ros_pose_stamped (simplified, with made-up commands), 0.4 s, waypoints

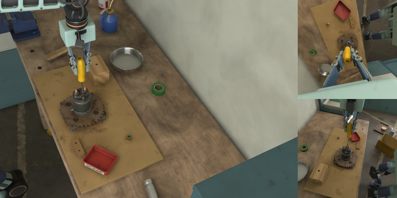R 467 36 291, -1 0 -100, -100 0 1, 26. Camera 225 -786 1125, 35 55 -76, 89 -46 8
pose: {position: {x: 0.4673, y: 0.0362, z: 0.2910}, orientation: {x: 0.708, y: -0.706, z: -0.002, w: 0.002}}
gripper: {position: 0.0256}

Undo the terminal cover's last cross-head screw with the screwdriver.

pose: {position: {x: 0.4680, y: 0.0352, z: 0.2912}, orientation: {x: 0.422, y: -0.907, z: 0.002, w: 0.001}}
gripper: {position: 0.0000}
